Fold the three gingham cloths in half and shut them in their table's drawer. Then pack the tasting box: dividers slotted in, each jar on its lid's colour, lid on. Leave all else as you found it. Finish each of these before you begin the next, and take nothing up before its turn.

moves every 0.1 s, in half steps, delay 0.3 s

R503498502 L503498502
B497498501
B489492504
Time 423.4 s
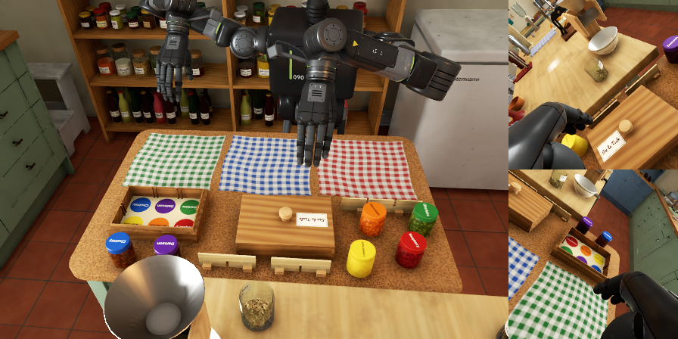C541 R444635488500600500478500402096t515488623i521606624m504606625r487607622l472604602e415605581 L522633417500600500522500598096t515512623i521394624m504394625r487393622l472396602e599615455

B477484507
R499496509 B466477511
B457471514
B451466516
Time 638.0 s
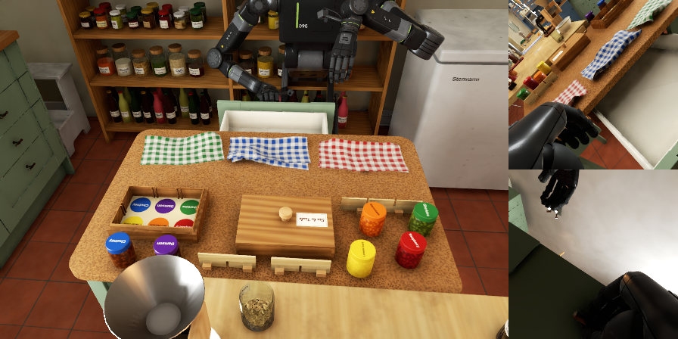C541 R512710565506535406502406465002t514539623i521558624m504554623r488556622l472558609e453701672 L562661547497600492536509593055t515488625i521418626m504418626r487417621l473415609e645648578

R504492519
R504492519
R504492519
R504492519
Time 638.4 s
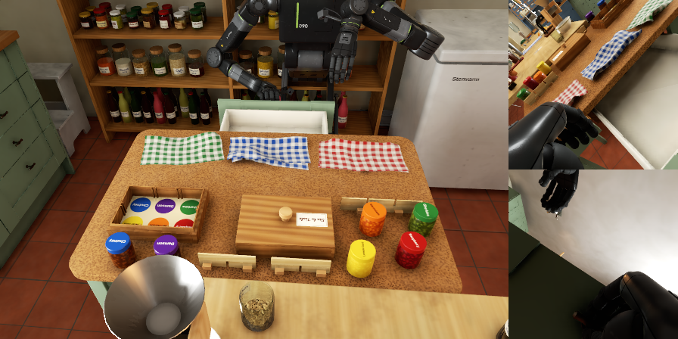C541 R512710568506535406502406465002t514539623i521558624m504554623r488556622l472558609e452700674 L562661547497600492536509593055t515488625i521418626m504418626r487417621l473415609e645648578

R504492519
R504492519
R504492519
R504492519
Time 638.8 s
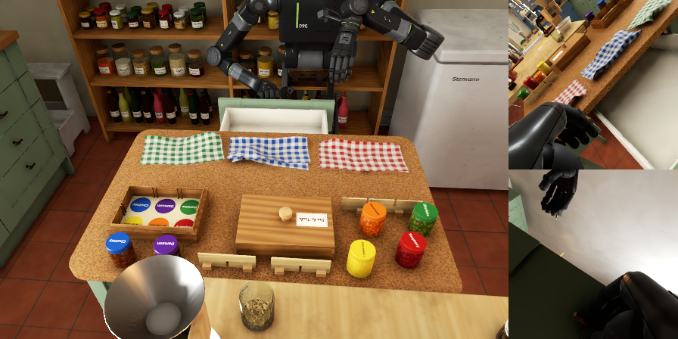C541 R513710570506535406502406465002t514539623i521558624m504554623r488556622l472558609e452700675 L562661547497600492536509593055t515488625i521418626m504418626r487417621l473415609e645648578

R504492519
R504492519
R504492519
R504492519
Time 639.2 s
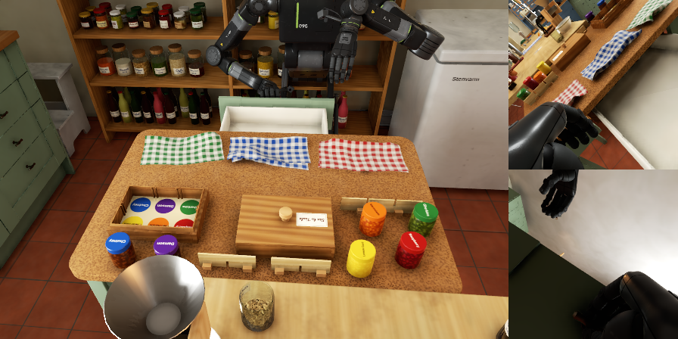C541 R513710573506535406502406465002t514539623i521558624m504554623r488556622l472558609e451699677 L562661547497600492536509593055t515488625i521418626m504418626r487417621l473415609e645648578

R504492519
R504492519
R504492519
R503492521
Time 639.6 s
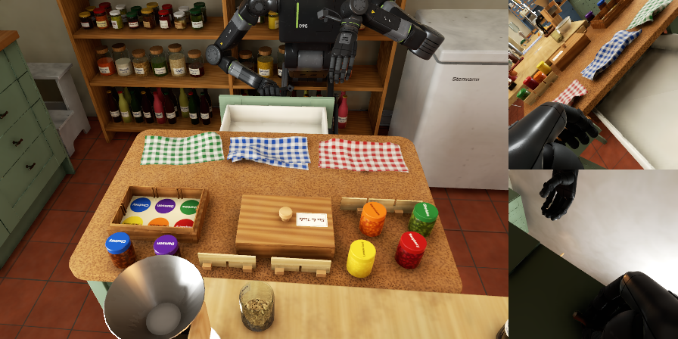C541 R513710575506535406502406465002t514539623i521558624m504554623r488556622l472558609e451698678 L562661547497600492536509593055t515488625i521418626m504418626r487417621l473415609e645648578

R501496503
hold
R501496503500500500500
hold
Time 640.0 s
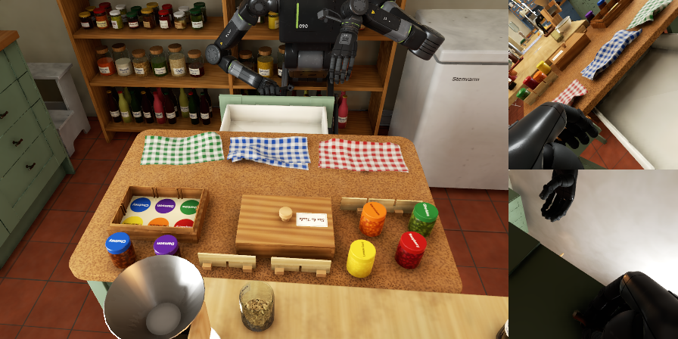C541 R513710576506535406502406465003t514539623i521558625m504555623r488556622l472558609e451698679 L562661547497600492536508593055t515488625i521418626m504418626r487417621l473415609e645648578

hold
Rt504521490i499490496m500498499
R501496506t502509497i500496499m500499500
Rt500499500i500501500m500501500
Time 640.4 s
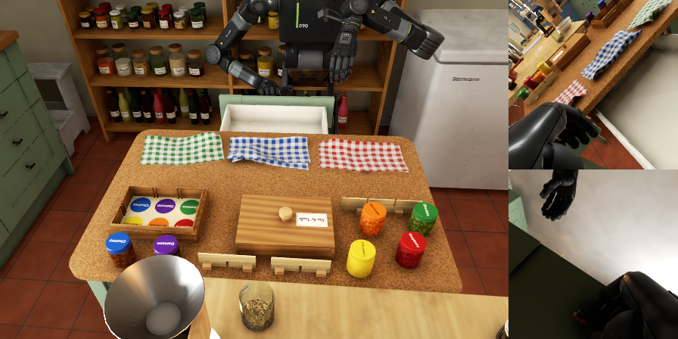C541 R513710576506534406502406466002t514540623i521558624m504555623r488556622l472558609e451698679 L562661547497600492536509593055t515488625i521418626m504418626r487417621l473415609e645648578

Rt500499500i500501500r500501500l500501500
Rt500499500i500502500m500502500r500503500l500503500
Rt500500499i500503500m500503500r500504500l500504500
Rt500497499i500505500m500505500r500506500l500506500
Rt501493500i500506500m500506501r500507500l500508500
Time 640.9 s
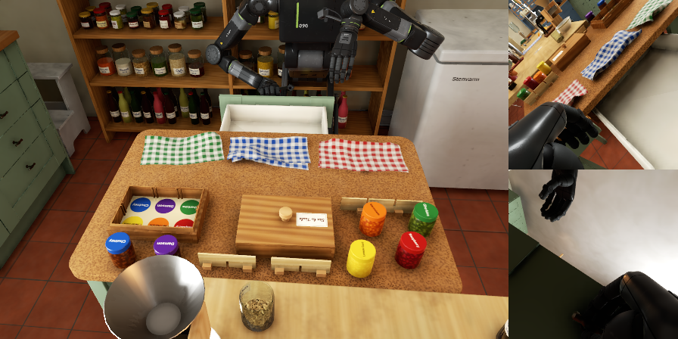C541 R513709576506534406502406466007t513536624i521559624m504556623r488557622l472559609e451698679 L562661547497600492536509593055t515488625i521418626m504418626r487417621l473415609e645648578

Rt502492501i500504501m500506502
Rt501495501i500501501
Rt501497501i500501501m500504501r500503500l501502500
Rt500494500i500505500m500507500r500506500l501505500
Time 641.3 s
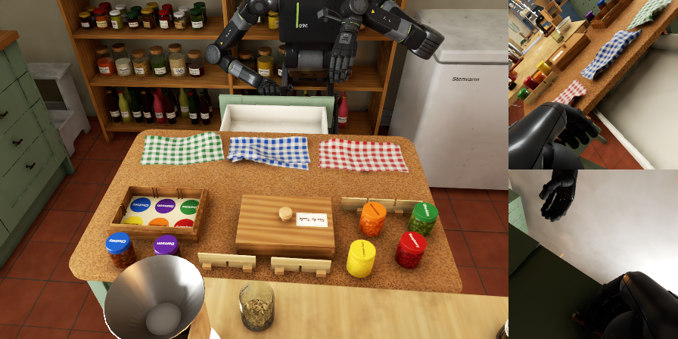C541 R513709576506534406502406466017t514531623i521565624m504562624r488564621l472567610e451698679 L562661547497600492536509593055t515488625i521418626m504418626r487417621l473415609e645648578

Ri500506500m500507500
Rt500496500
hold
hold
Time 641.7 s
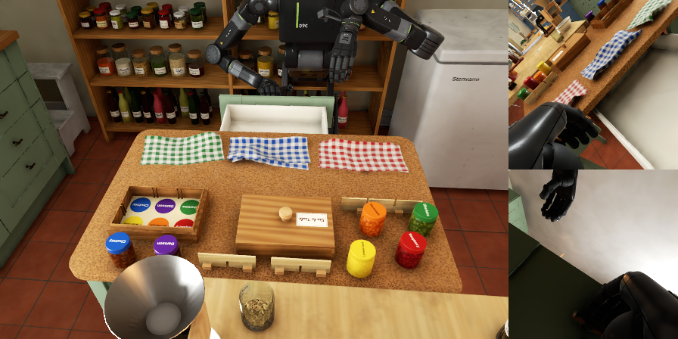C541 R513709576506535406502406465028t515525624i521568625m504568625r488569622l473572610e451698679 L562661547497600492536509593055t515488625i521418626m504418626r487417621l473415609e645648578

hold
R499492516t500499500r500501500l500501500
R500484531i500501500m500501500
R498472537l500501500
R498460529 L502498501t500499500i500501500m500501500r500501500l500501500
R499444513497500501500 L504498498
